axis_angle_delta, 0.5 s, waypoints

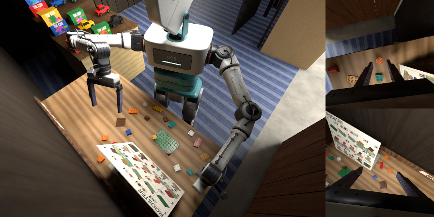R 468 -220 336, 44 2 -90, 4 -100 0, 128. L 595 305 49, 0 0 -100, 90 -44 0, 51. Base. Camera 749 195 938, -50 -22 -84, -34 94 -4

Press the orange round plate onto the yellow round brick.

right position: 0.0 0.0 0.0
left position: 0.0 0.1 -3.0; rotation: 0.00 0.01 -1.00 9.1
base: 0.0 0.0 0.0
